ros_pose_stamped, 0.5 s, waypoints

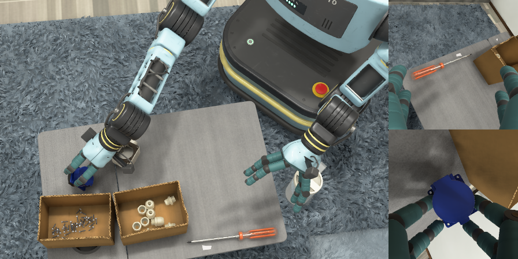R 743 -217 331, 61 -30 -74, 79 24 56, 38, tips 18 -27 131, 19 27 131, -19 20 130, -19 -21 130. L 516 186 425, 75 -8 -66, 24 -89 38, 112, tips 19 66 131, 19 -66 131, -19 -66 131, -19 66 131. Camera 933 213 1632, -32 -20 -93, -61 79 5
right_pose: {position: {x: 0.7433, y: -0.2172, z: 0.3313}, orientation: {x: 0.611, y: 0.703, z: 0.092, w: 0.352}}
right_gripper: {position: 0.0384}
right_thumb: {thumb_x: 0.0185, thumb_y: -0.0271, thumb_z: 0.1313}
right_index: {index_x: 0.0186, index_y: 0.0275, index_z: 0.1314}
right_middle: {middle_x: -0.0186, middle_y: 0.0202, middle_z: 0.1298}
right_ring: {ring_x: -0.0186, ring_y: -0.0208, ring_z: 0.1303}
left_pose: {position: {x: 0.5163, y: 0.1861, z: 0.4248}, orientation: {x: 0.891, y: 0.191, z: 0.391, w: 0.130}}
left_gripper: {position: 0.1117}
left_thumb: {thumb_x: 0.0186, thumb_y: 0.0661, thumb_z: 0.1310}
left_index: {index_x: 0.0186, index_y: -0.0661, index_z: 0.1310}
left_middle: {middle_x: -0.0186, middle_y: -0.0661, middle_z: 0.1311}
left_ring: {ring_x: -0.0186, ring_y: 0.0661, ring_z: 0.1310}

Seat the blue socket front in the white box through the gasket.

right_pose: {position: {x: 0.7280, y: -0.2104, z: 0.3472}, orientation: {x: 0.784, y: 0.532, z: 0.162, w: 0.277}}
right_gripper: {position: 0.0233}
right_thumb: {thumb_x: 0.0184, thumb_y: -0.0211, thumb_z: 0.1303}
right_index: {index_x: 0.0186, index_y: 0.0190, index_z: 0.1294}
right_middle: {middle_x: -0.0186, middle_y: 0.0201, middle_z: 0.1299}
right_ring: {ring_x: -0.0186, ring_y: -0.0203, ring_z: 0.1301}
left_pose: {position: {x: 0.5163, y: 0.1860, z: 0.4249}, orientation: {x: 0.891, y: 0.191, z: 0.391, w: 0.130}}
